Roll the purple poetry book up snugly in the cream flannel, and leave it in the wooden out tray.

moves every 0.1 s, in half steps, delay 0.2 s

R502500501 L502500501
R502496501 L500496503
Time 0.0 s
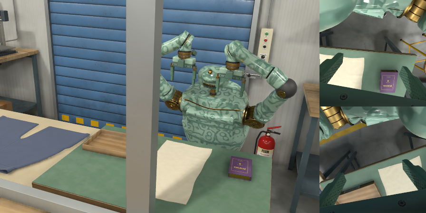C521 R536615644500600500588500453110e482599676 L590621614501600500588499453110e646600584

R502486504e505486510 L502486504e506484511
R502472507499500502500e507470519 L503472505499500502500e511468518
R503460508e510456525 L505460507e514458520
R503452505e515450529 L503452505e513452525
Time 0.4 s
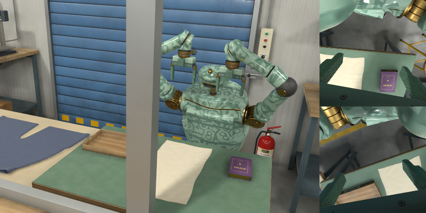C521 R536612644499600499588500453110e483595678 L590618614501600500588499453110e648597586

R502446501e519448530 L502446501e510448531
R502450501e517450529 L500450500e509450526
R500458503e513454525 L502456501e508454521
R502460501e510456519 L502460501e508458518
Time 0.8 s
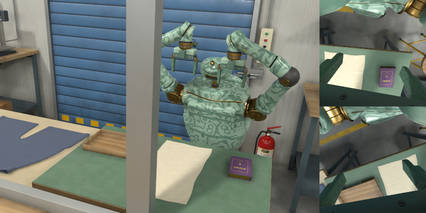C521 R537601645499600499588500453110e487584684 L591607615500600500588499453110e651586592

R500458500e511456518 L500458500e508456518
R500460500e508458515 L500460500e507456517
R502460501e508458515 L500460503497500500500e507456517
R500458500e510456516 L502460501e507456517
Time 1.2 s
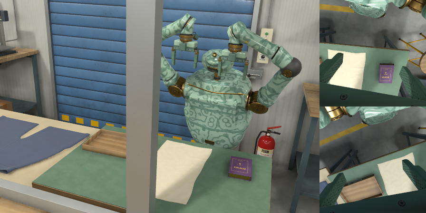C521 R537593645499600499588500453110e490574688 L591598615500600500588499453110e652576596

R500454500e511454518 L500456500500500500500e505454518
R500458500e510456516 L500456500e507456517
R500458500e509458514 L500458500e505456515
R498458499498500499500e508458512 L498460499e505458515
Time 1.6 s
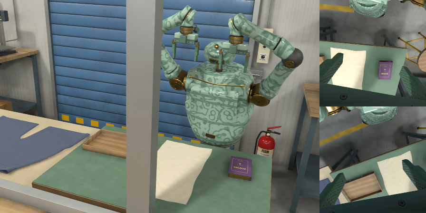C521 R537583645499600499588500453110e493564691 L591588615500600499588499453110e654567600

R498460499e508458512 L498460499e505456515
R498462499500500500500e509456511 L498460499e504456514
R498464499e506458508 L500464497e504460511
R500474497e502466504 L500474497500500500500e505466504
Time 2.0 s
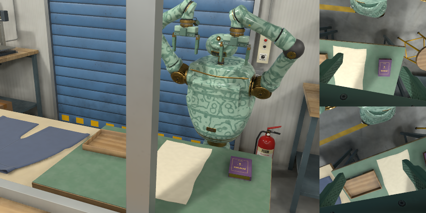C521 R536575645500600499588500453110e495555694 L591580614501600499588499453110e655557603

R498488496500500500500e500480503 L500488497e503482503
hold
L498500499
L499496502500500500500
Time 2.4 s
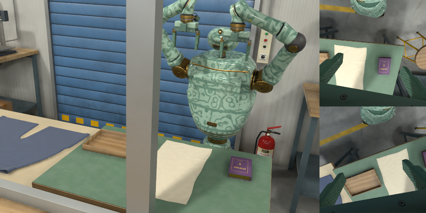C521 R536572644500600499588500453110e495550694 L590577614501600499588499453110e655553604

R502496504500500500500
hold
B501500500
R500500500 B503499502
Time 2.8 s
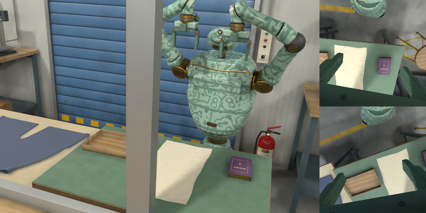C521 R536571644500600499588500453110e495550695 L590576614501600500588499453110e655552604

B507497504
L500500500 B511495505
B515494506
B518493508
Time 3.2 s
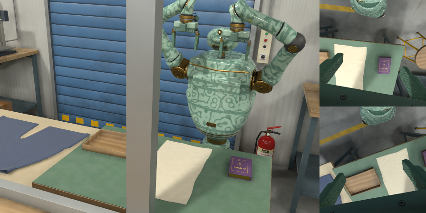C521 R534571641500600499589500454110e492550691 L589576612501600499589499454110e653552602

B521492510
B523491511
B525490511
B527490511
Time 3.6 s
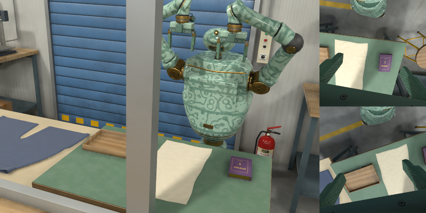C521 R529571633500600499590500457110e486550682 L584577605501600500590499457110e649553598

B527490512
B527490512
B527489512
B526490512
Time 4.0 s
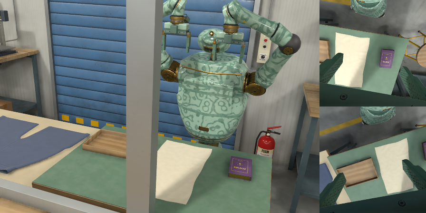C521 R521571622500600499592500460110e477550670 L578577596501600500592499460110e643553591

B524491511
B521492510
B518493508
B516494507
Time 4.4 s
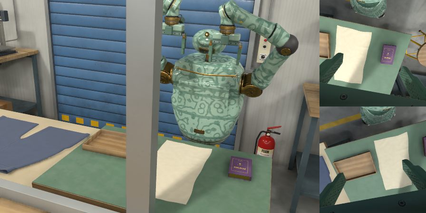C521 R515571612500600500593500463110e470550658 L573577588501600500593499463110e639553585

B513495506
B509496504
hold
hold
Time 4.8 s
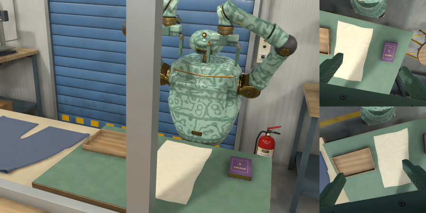C521 R512571606500600500594500465110e466550652 L570577583501600500593499465110e636553582

hold
hold
hold
hold
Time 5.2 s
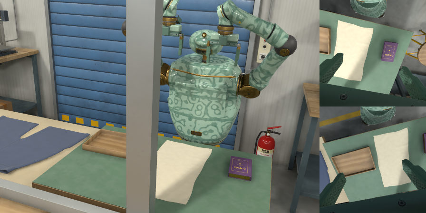C521 R513571607500600499594500465110e466550652 L570577583501600500594499465110e636552582

hold
R502508501500510500500 L503508497500490500500
R500518500500520500500 L506518490500480500500
R500534500500536500500 L510534480500464500500
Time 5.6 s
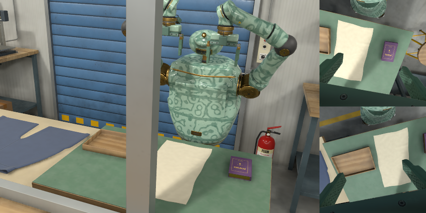C521 R513572607500600499593500462110e465550651 L571577583501600500594499467110e636553581

R503550500500554500500 L514548472500446500500
R503564500502570501500 L519560466502430501500
R501572498502580501500 L522570460502420501500
R501576498500584500500 L521574458500416500500
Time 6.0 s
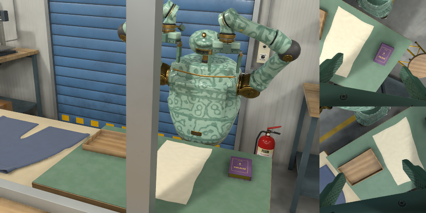C521 R513583606499600500571500430110e460556647 L573587577501600500600499505110e641560575

R502578501500586500500 L521574458501414498500
R502578501500588500500 L523576459501414498500
R503578500500586500500 L524576457500414500500
R503578500500586500500 L524576457500414500500
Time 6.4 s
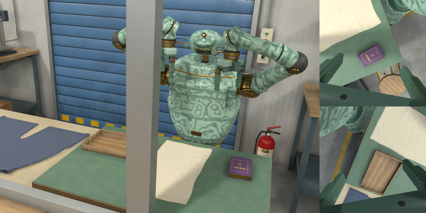C521 R513600606499600500515500401110e453565642 L578604568501600501577499564110e647571568

R503576500499586502500 L523574459500414500500
R502576501500586500500 L521574458500414500500
R502578501500586500500 L521574458500414500500
R501578498500586500500 L524576457498414499500
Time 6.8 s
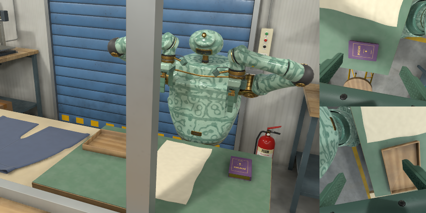C521 R514617606500600500452500412110e449574637 L583621558500600501521499598110e653583565

R503578500499588502500e492534482 L524576457498414499500
R503576500499588502500 L523576459500414500500
R502576501500586500500 L523574459500414500500
R502578501500586500500 L523574456498414499500
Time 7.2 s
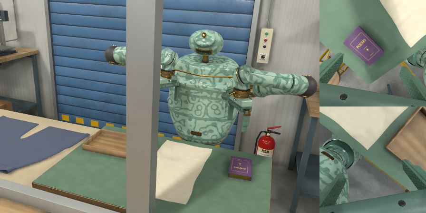C521 R514635605499600500408500460110e447583633 L588638548500600501458499591110e658594563

R501576498499584502500 L521572458498418499500
R503566500499574502500 L522564463498426499500
R502554501499560502500 L518554471497438500500
R500538503499544502500 L511538478499456502500
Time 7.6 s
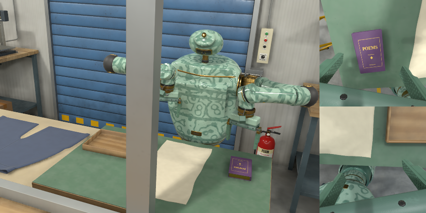C521 R514651605500600501402500520110e446593628 L592654539501600501413500549110e661604562

R502524501498528499500 L506522487500474500500
R502510501498512499500 L502508494498488499500
L500502500
hold
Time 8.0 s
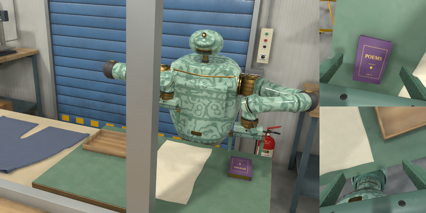C521 R515657605500600500409500543110e445598627 L594660536500600500404500528110e661607562

R500500500500500500500
R500500500500502500500 L500500503
R499500502500506500500 L502508510
R499498502500510500500 L503522518
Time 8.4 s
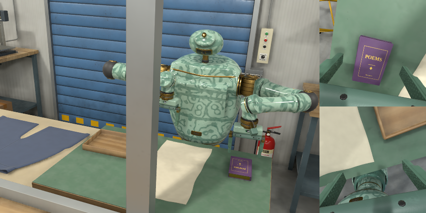C521 R515657605500600500410500543110e445598627 L594660536500600500404500528110e661608562

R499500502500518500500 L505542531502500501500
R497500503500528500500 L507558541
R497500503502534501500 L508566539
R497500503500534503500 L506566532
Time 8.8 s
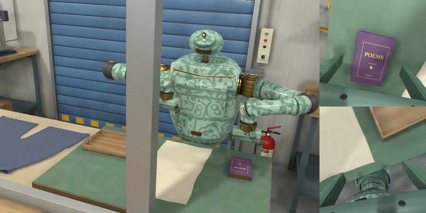C521 R514658605501600500417500555110e444599628 L595669542500600500404500528110e664612564

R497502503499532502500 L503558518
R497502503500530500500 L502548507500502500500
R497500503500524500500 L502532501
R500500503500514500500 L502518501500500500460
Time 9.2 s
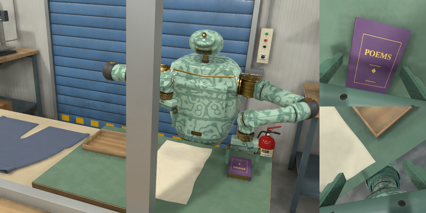C521 R513658606500600500433500574110e444600628 L595681546500600500404499528110e666618565

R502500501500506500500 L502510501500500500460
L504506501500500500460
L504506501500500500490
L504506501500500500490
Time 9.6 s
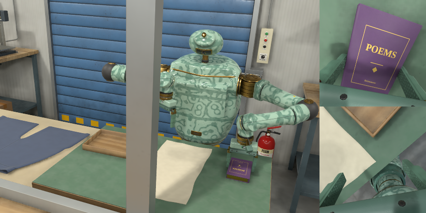C521 R513658606500600500438500579110e444601628 L595683546499600500404499529096e666619565

L503506503500500500490
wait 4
R502498501
hold
hold
R502498501500502500500 L503496503
R502498501500506500494 L500482503
R500498500500510500500 L490460502500496500500
R497498500500514500493 L476448506500490500500
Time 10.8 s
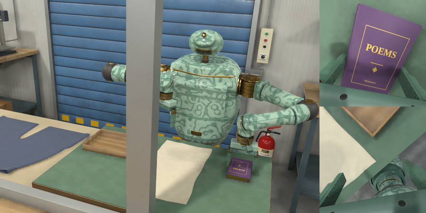C521 R514658606500600500440500580105e444601628 L596682546499600500404499528096e666618565

R496500502500520500500 L455454511498476499500
R497500503499524502491 L437470514500460500500
R496500502499528502500 L420484518500448500500
R495500503500532500490 L411496520500442500500
